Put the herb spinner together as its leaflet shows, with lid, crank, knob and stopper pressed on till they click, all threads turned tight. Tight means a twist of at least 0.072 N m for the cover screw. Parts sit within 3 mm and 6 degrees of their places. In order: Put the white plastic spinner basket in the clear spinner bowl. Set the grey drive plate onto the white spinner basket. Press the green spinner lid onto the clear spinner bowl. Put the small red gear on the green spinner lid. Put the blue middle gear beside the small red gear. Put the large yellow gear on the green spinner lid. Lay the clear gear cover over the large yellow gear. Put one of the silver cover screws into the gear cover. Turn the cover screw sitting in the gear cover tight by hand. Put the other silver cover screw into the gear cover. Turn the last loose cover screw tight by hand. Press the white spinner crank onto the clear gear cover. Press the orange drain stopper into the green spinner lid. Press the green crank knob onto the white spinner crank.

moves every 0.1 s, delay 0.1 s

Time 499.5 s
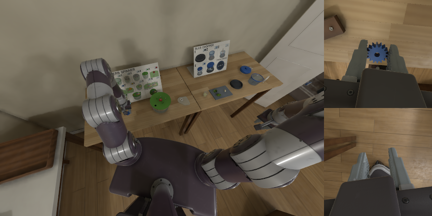C559 R637640308529594518554500416034e579538271 L434692356499600499598501519034e441570332

L547489526500517498500
L547488526500517499500
L547488526501516499500
L548489526501516499500
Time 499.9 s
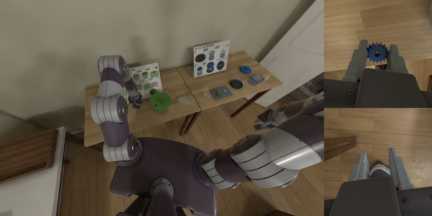C559 R637640308529594518554500416034e579538271 L455687367499600499600500493034e456568335

L547489526500516499500
L548488527500516499500
L547489527501516499500
L547489526501516499500
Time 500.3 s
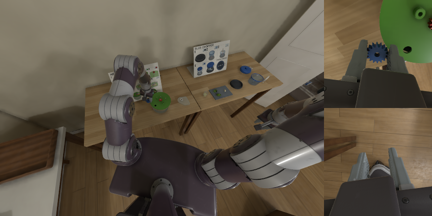C559 R637640308529594518554500416034e579538271 L476682379500600499595500469034e469570337

L546490525500515499500
L537498521500512499500
L526508515501509499500
L514515508501505499500
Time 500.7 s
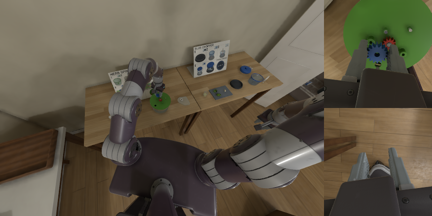C559 R637640308529594518554500416034e579538271 L495679389499600499586500449034e479576340

L505518503501502499500
L501512500
hold
hold
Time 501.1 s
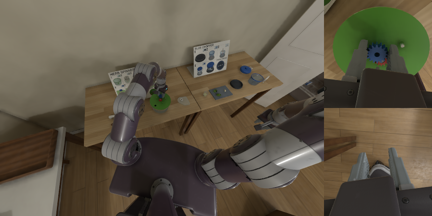C559 R637640307529594518554500416034e579538270 L499685391500600500584500445034e482583341

hold
hold
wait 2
L498499499
hold
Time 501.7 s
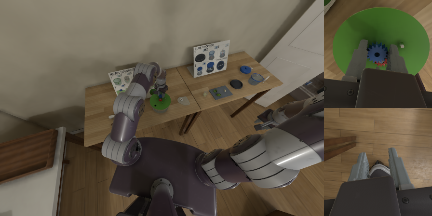C559 R637640308529594518554500416034e579538270 L499685391500600500584500445034e482583342

L498499499
hold
hold
L499501499
L498503499
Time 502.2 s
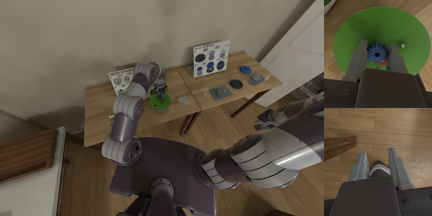C559 R637640308529594518554500416034e579538270 L499685391500600500584500445034e482583342

L498504499
L499504499501500500500
L499504499
L499504499
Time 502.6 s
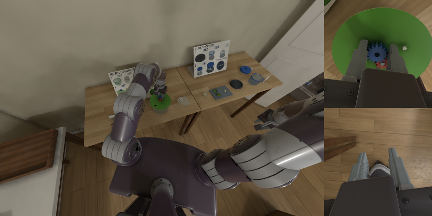C559 R637640308529594518554500416034e579538270 L498688391500600500584500445034e482584342

L499504499
L499505499
L499504499
L499499499
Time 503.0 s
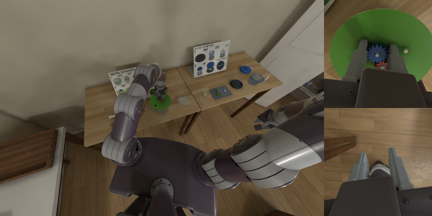C559 R637640308529594518554500416034e579538271 L498690391500600500584500445034e482586342

hold
hold
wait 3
L499499499500500500510
L499499500500500500507
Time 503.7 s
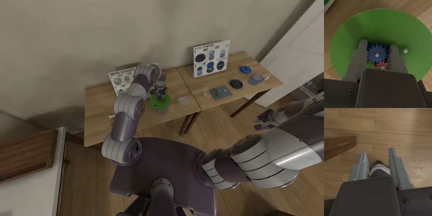C559 R637640308529594518554500416034e579538270 L498690391500600501584500445034e482586342

hold
L499492499
L498480498500500500495
L495469495502501499500
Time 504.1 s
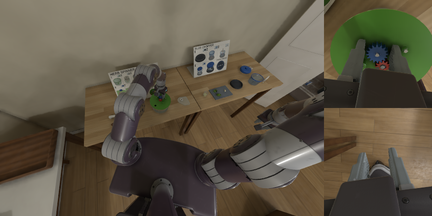C559 R637640308529594518554500416034e579538270 L498688391500600501584500445041e482585342

L489463489506501498500
L482462483509501497500
L477463477512501497500
L474465473513501498500
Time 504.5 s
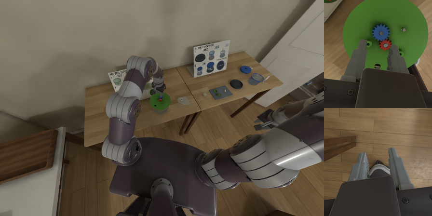C559 R637640307529594518554500416034e579538270 L494674387503600509583503444036e477568334

L472466472512500498500
L472467472509500499500
L472467472507500500500
L473468473505500501500
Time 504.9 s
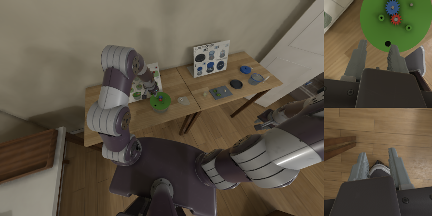C559 R637640308529594518554500416034e579538271 L483659376507596528583511445036e469550317

L474469473503499502500
L477474476501499502500
L482481482
L489489489500500501500
